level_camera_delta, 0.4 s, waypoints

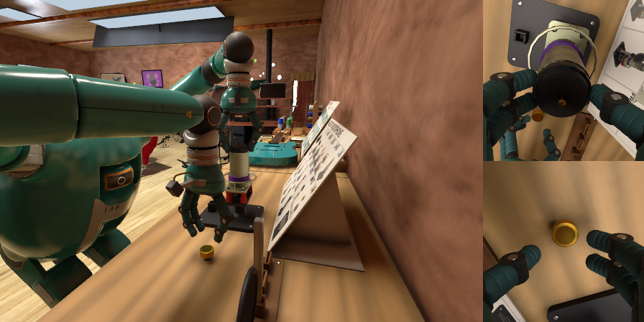R -73 261 425, 0 100 0, -84 0 55, 39, tips 0 -29 146, 12 28 147, -12 27 147. L -6 118 598, 0 100 -1, 100 0 -7, 43, tips 0 30 145, 12 -30 147, -12 -30 147. Base. Camera 328, 0 26 97, 100 1 0

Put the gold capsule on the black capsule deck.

R499500500500500500501t500501500i500500500m500500500 L500502500500603500486t500483495i500515497m500514497 B500499500
